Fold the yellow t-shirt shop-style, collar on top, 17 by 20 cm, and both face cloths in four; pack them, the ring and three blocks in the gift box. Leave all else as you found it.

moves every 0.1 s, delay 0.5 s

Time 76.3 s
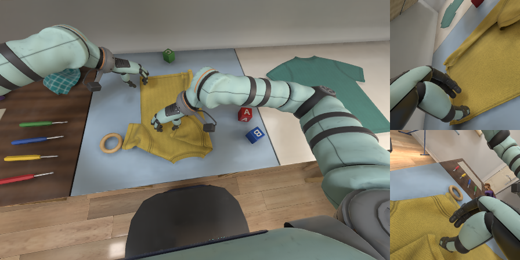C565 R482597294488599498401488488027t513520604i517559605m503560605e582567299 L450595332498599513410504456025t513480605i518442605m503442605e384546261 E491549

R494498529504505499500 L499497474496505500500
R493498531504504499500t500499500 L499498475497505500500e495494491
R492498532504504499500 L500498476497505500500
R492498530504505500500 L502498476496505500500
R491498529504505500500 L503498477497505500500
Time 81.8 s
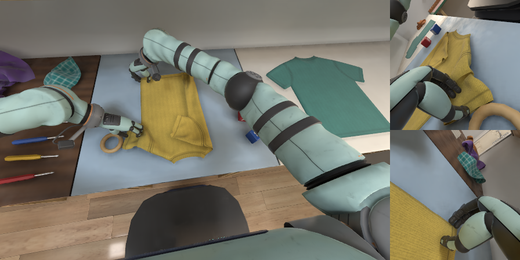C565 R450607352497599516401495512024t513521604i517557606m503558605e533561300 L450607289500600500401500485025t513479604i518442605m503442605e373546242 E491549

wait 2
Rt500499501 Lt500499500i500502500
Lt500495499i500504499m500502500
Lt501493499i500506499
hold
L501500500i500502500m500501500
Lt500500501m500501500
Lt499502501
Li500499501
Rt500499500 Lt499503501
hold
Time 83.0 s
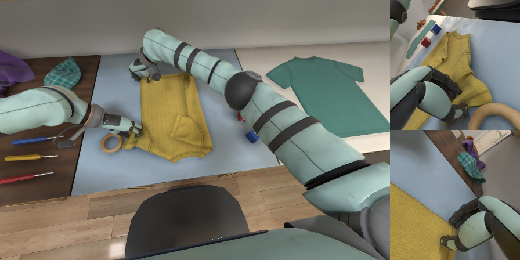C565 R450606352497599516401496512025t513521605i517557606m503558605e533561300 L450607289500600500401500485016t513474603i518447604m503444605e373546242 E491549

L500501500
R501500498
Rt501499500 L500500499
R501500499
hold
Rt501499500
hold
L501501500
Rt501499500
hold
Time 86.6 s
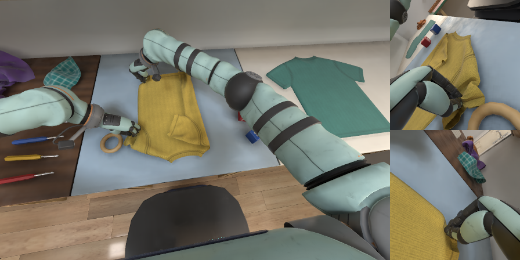C565 R450607351497599516401495512000t511537603i517535603m504537604e533562300 L450607289500600500401500485000t510464602i516455604m503454604e373546242 E491549

R501501499
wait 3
R502500499 L501500499
hold
hold
R501499499 L501498499
R502498499 L501495500499500501500
R502497499499500501500 L502490500
R502495499499499501500 L502486500500500502500
R502493498500499501500 L502485500
R503492498 L503485500500500502500
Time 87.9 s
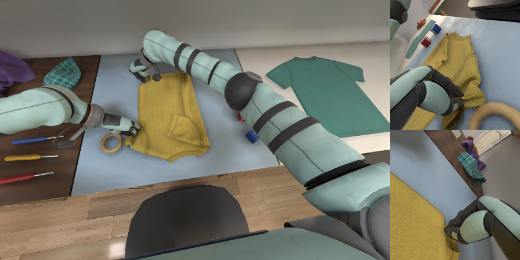C565 R450607352497599516401495512000t511537603i517536603m504537604e533562300 L450607289500600500401500485000t511463602i517455605m503454604e373546242 E491549

R503493499500499501500 L504485501500500502500
R503494499500499502500 L504485501499500502500
R503494498 L504486501499500502500
R503494498499499502500 L505487501500500503500
R504495499499499502500 L507487500500500503500
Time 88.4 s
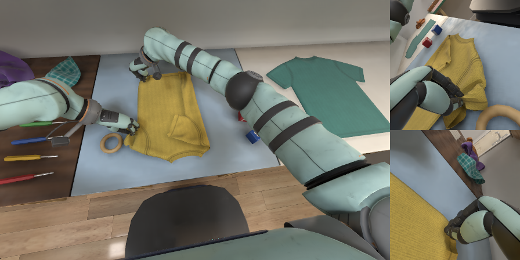C565 R450605351496599515401494511000t511537603i517535603m504537605e534561300 L451601289498600499401498485000t511463602i517455605m503454604e373542243 E491549

R505495499500499502500 L509488501500500503500
R505495499500499502500t503509497i499498499m500500498 L511488501499500503500
R505495499500499503500t503506498i499500500m500501499 L512489501499500503500
R505495499t502507497i500499499 L512490501500500503500
R505496498500499502500t502500499i502501500m499501500 L511491501
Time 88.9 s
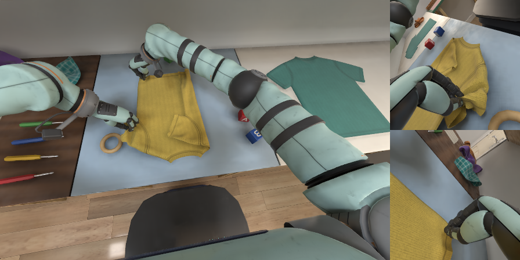C565 R451603351493599514401491510000t511537603i517535603m504537605e536561301 L452594290493600499401493485000t511463602i517455605m503454604e375539246 E491549

R504497498t501499499i502501500m499501500 L510493501500500501500
R503497499499499501500 L507495501500500501500
Rt500499500i500501501 L504497500500500501500
hold
L501498499
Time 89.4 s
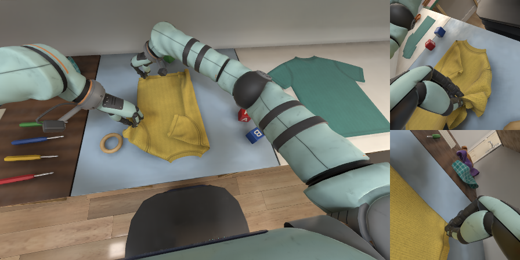C565 R453601351489598514401488508000t510538603i518539604m503541605e540562302 L458589291487599498402487485000t511463602i517455605m503454604e379537253 E491549

hold
hold
hold
Rt501499500i500501500m500501500
R501498497500501499500t500492501i501509502m500508501
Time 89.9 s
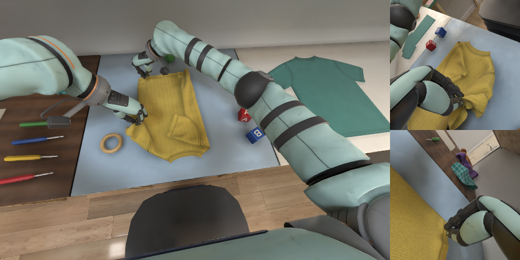C565 R454601352488598513401487507000t511536602i519541605m502542605e540563302 L460588292486599498402486485000t511463602i517455605m503454604e380537255 E491549

R500498497499502498500t500484502i501516502m499516502
R499498497498502498500t501483501i500518500m500513500
R498499496498502497500t501488501m501511500
R498499496498503497500i499507499m501506499
R499499497497503497500
R499499497497502497500i499501500
R499499497498502497500t501500500
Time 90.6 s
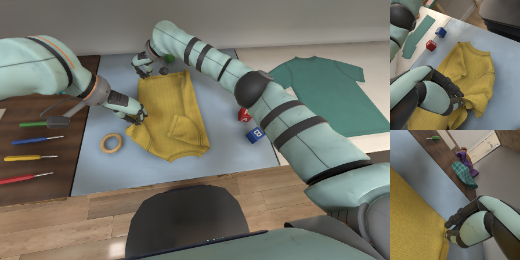C565 R453601351489599513401488509006t511530603i520548607m502548606e540562302 L460587292486599498402486485000t511463602i517455605m503454604e380537255 E491549

R499499497498502497500
R499500497498502498500m501500500
R500501498
R501501498
R501502498
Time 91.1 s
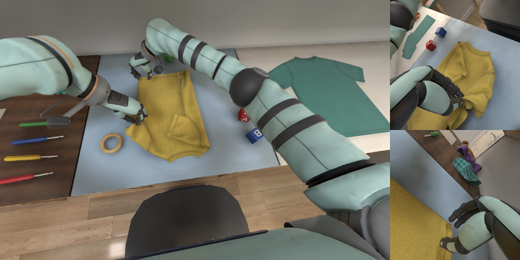C565 R452601350496600507401495514030t512518604i519560606m503560605e535559301 L460588292486599498402486485000t511463602i517455605m503454604e380537255 E491549

R501503498
R501503498
R501502498
R502502498
R502502498
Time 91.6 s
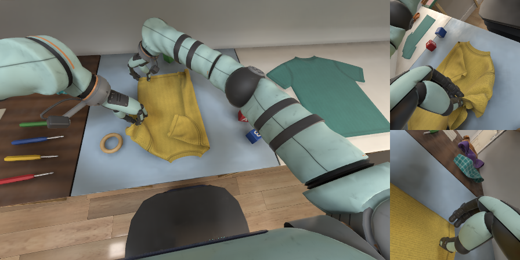C565 R451603349499600505401498516030t512518604i518561606m504560605e533559300 L460588292486599498402486485000t511463602i517455605m503454604e380537255 E491549

R502502498
R501501498
hold
hold
hold
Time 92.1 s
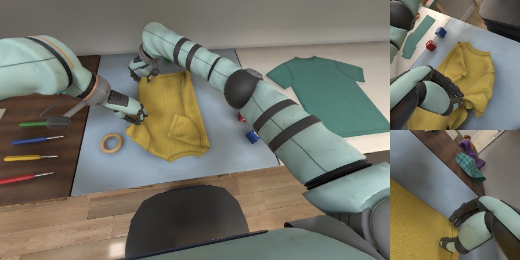C565 R451605349499600505401498516030t512518604i518561606m504560605e532560300 L460588292486599498402486485000t511463602i517455605m503454604e380537255 E491549

R502499499
hold
R502500498
hold
hold
R501500499
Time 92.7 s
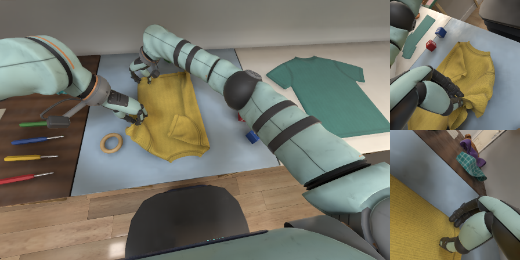C565 R451606349499600505401498516030t512518604i518561606m504560605e532561300 L460588292486599498402486485000t511463602i517455605m503454604e380537255 E491549

hold
hold
Rt500501501
R502501499i499499500
hold
R502501498t500501500
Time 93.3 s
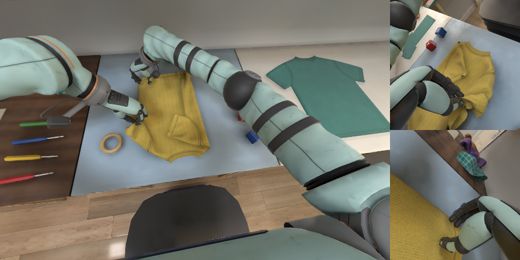C565 R451607349499600505401498516030t513518604i518560606m504560605e532561300 L460588292486599498402486485000t511463602i517455605m503454604e380537255 E491549

hold
hold
hold
hold
Rt501500500
hold
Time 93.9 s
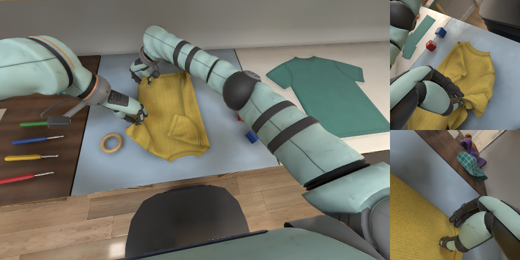C565 R451607350499600505401498516029t512519605i517560606m504560605e532561300 L460588292486599498402486485000t511463602i517455605m503454604e380537255 E491549

hold
hold
Ri501501500
Rt502500500
Rt502500499i501501499
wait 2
Rt501504500i500496500m500495500
Rt500503501i499497501
Rt500503501i499497501m500495500
R501501499t500503500i500496500m500495500
Rt500504500i500494500m500495500
Rt500505500i500494500m500495500
Ri500495500m500495500
R502501499t500505500i500494500m500495500
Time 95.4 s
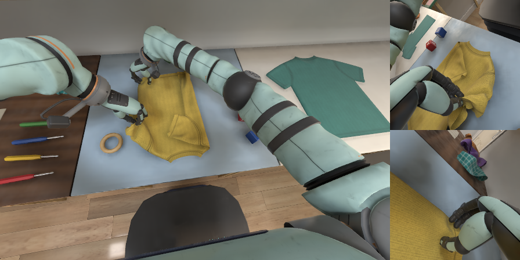C565 R451607349499600506401498516025t513520604i518558605m504556605e532561300 L460587292486599498402486485000t511463602i517455605m503454604e380537255 E491549

Rt500505500i500494500m500495500
Rt500505500i500494500m500495500
Rt500505500i500493500m500495500
Rt500506500i500493499m500495500
Rt501506500i500493499m500494500
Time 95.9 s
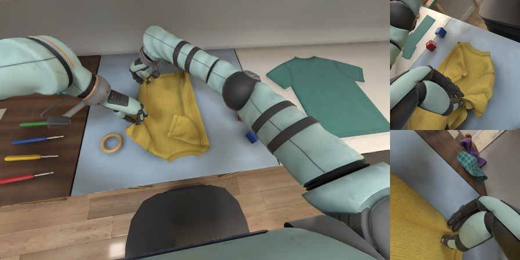C565 R451607350499600505401498516015t512523605i518552606m504550605e531561300 L460588292486599498402486485000t511463602i517455605m503454604e380537255 E491549

Rt501507499
Rt501509497i499495498m500497498
R502501499t502520493i498488495m500493496
Rt504530487i497481491m501490494
Rt504531485i498480489m501489493
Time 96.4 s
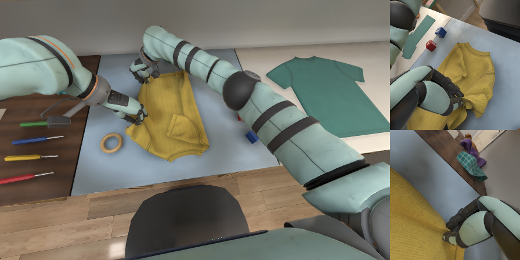C565 R451607350499600506401498516002t512528605i518543606m504543606e531561300 L460588292486599498402486485000t511463602i517455605m503454604e380537255 E491549

Rt505532485i498480490m502489494
hold
Ri497480489
R501501498
hold
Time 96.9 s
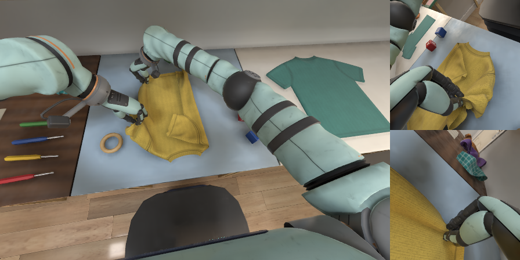C565 R451607350499600506401498516000t512530605i518541605m502539605e532561300 L460588292486599498402486485000t511463602i517455605m503454604e380537255 E491549

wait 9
R502499498500499501500 L504497500500500501500
R503497498500498502500 L507495501500499502500
R504495499501497503500 L510494502500499503500
R505492499501496503500 L513494503500499503500
R506491499501495504500 L515494504500499503500
R506492499501495505500 L515494504500499504500
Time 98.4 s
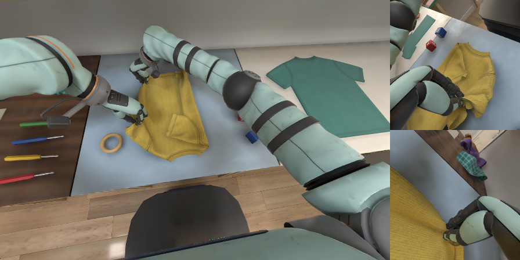C565 R451607350499600506401498516000t512530605i518541605m503539605e532561300 L460587292486599498402486485000t511463602i517455605m503454604e380537256 E491549

R505493499501495505500 L515495504500499504500
R505495499501495504500 L516497503500499504500
R505496499501495504500 L516498503500499504500
R505497499501496504500 L516499503500499504500
R505498499501496504500 L516501503500499504500
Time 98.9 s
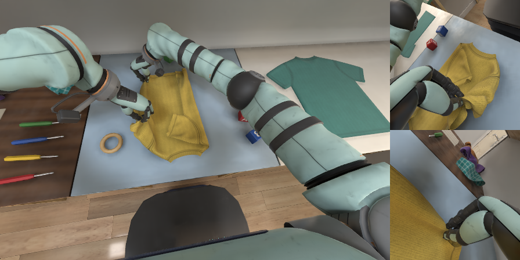C565 R453604350492599507401492508000t512530605i518541605m503539605e536562301 L466585294481598497403480483000t511463602i517455605m503454604e387535263 E491549

R506498499501496504500 L516503503500499504500
R505498499501497504500 L517504503500499503500
R505498499501497504500 L517505502500499503500
R505498499501496504500 L515506502500499504500
R505498499501496504500 L515506502500499504500
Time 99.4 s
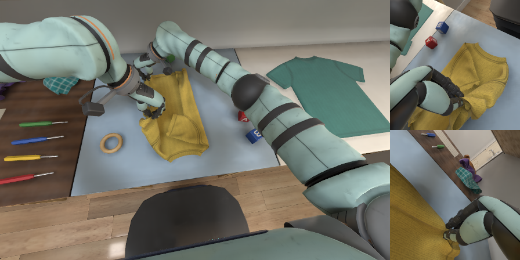C565 R454602350484598508401484500000t513530605i518541605m503539605e539565301 L474584296473596496406473481000t511463602i517455605m503454604e396532272 E491549

R505498499501497503500 L514507502500499504500
R504499499501497503500 L513507502501499504500
R504499499501497504500 L512508502501499504500
R504499499502498505500 L511509502500499503500
R505500499502498505500 L510510502500499503500
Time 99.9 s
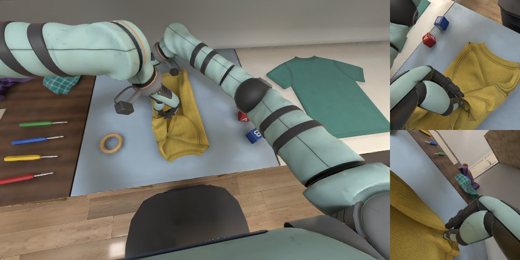C565 R456602350476597508403477492000t513531605i518541605m503539605e542567301 L482588298466594494408466480000t511463602i517455605m503454604e406532279 E491549

R504501499501498505500 L510511502500499504500
R503501499501498504500 L509511501501499504500
R503500499501498504500 L508511501501499503500
R503500499501498503500 L506508501500499502500
R502501498501499502500 L503505500500499502500
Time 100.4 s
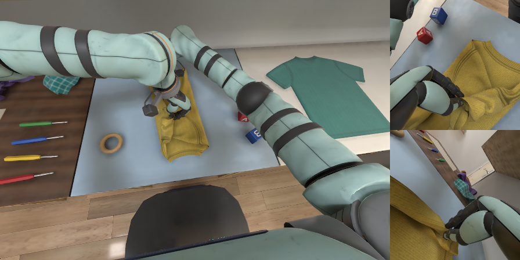C565 R458602351469594509406470487000t513531605i518541605m503539605e544571300 L488593300459591493412459478000t511463602i517455605m503454604e415534284 E491549

L501502499
hold
hold
hold
hold
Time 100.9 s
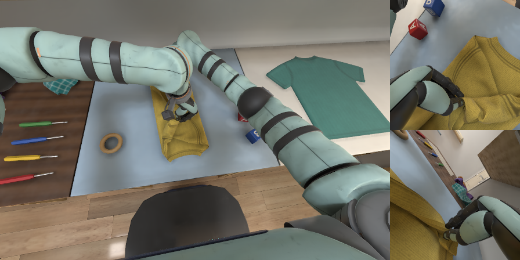C565 R459603351462592509409464483000t513531605i518542605m503539605e545573299 L492599301454588492415454476000t511463602i517455605m503454604e422535286 E491549

R500498499 L499497499
L498495499500501499500
R499497498 L496492498500501498500
R499497498 L494491497500500498500
R499497499 L493491496500501498500
R499497499 L493491497500501497500
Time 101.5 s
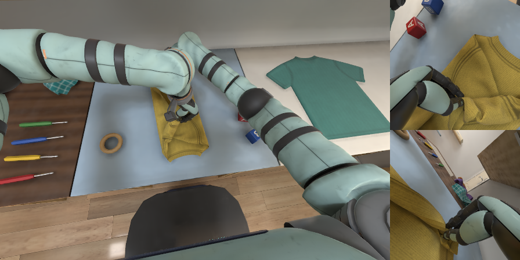C565 R459604351461592510409463483000t513531605i518542605m503539605e545573299 L492599301454588492415453476000t511463602i517455605m503454604e421535286 E491549

R499497498 L492492497500501497500
R499498498 L491493496500500498500
R499498498 L490494496501500498500
R498498498 L489495496501500497500
L491497496
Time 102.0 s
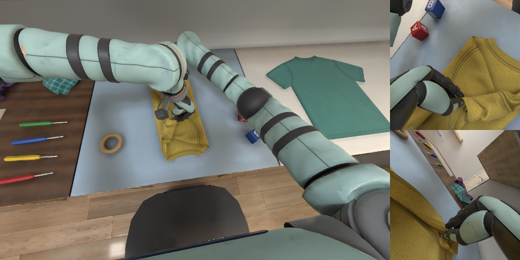C565 R458603351461592510409463483000t513531605i518542605m503539605e545573299 L489596300457590493413457477000t511463602i517455605m503454604e418534285 E491549

L494498497
L500501498
L504505499499499502500
R501499498 L506508499500499503500
L508510499500500503500
